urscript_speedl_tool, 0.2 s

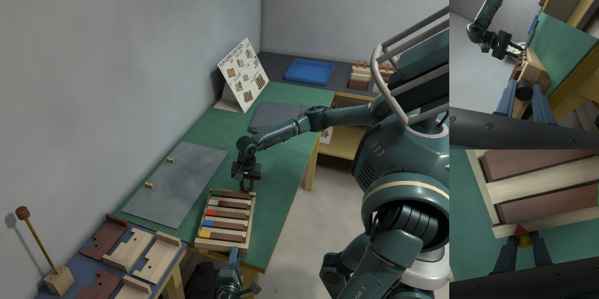R 54 944 981, 0 100 -1, -99 1 17, 24. L 3 950 691, 16 0 99, 19 98 -3, 25. Base. Camera 989, -2 60 80, 100 3 0

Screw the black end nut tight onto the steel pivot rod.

speedl(in_tool([0.000, 0.000, 0.000, 0.00, 0.00, 0.00]), a=5) # right
rq_move(254) # right
speedl(in_tool([0.000, -0.001, 0.006, 0.00, 0.00, 0.00]), a=5) # left
rq_move(254) # left
set_base([0.000, 0.000, 0.00])
